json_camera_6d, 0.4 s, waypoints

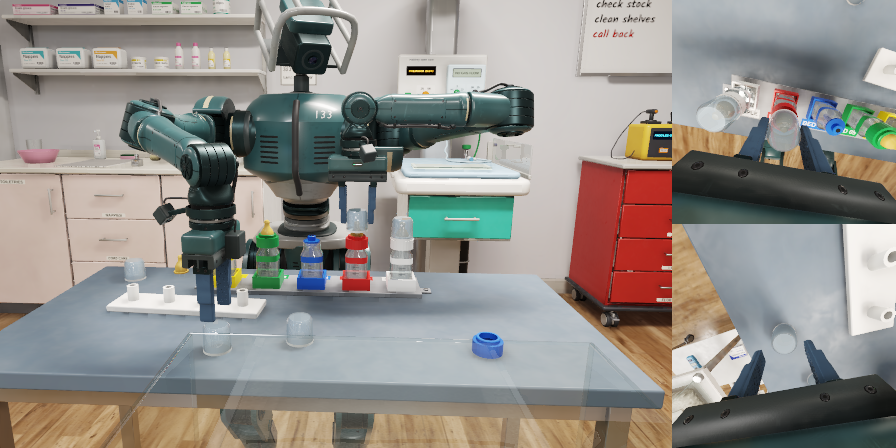R -179 121 731, 0 98 22, 14 -21 97, 55. L 42 -14 963, 0 97 23, -100 -2 7, 42. Base. Camera 354, 1 -98 -22
{"right": {"position": [-0.179, 0.121, 0.731], "rotation": [-0.990, -0.035, 0.136, 0.141, -0.214, 0.967], "gripper": 0.055}, "left": {"position": [0.042, -0.014, 0.963], "rotation": [-0.067, 0.227, -0.972, -0.998, -0.017, 0.065], "gripper": 0.042}, "base": [0.000, 0.000, 0.000]}

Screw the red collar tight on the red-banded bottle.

{"right": {"position": [-0.179, 0.121, 0.731], "rotation": [-0.990, -0.035, 0.135, 0.140, -0.214, 0.967], "gripper": 0.055}, "left": {"position": [0.042, -0.012, 0.964], "rotation": [-0.067, 0.226, -0.972, -0.998, -0.017, 0.065], "gripper": 0.032}, "base": [0.000, 0.000, 0.000]}
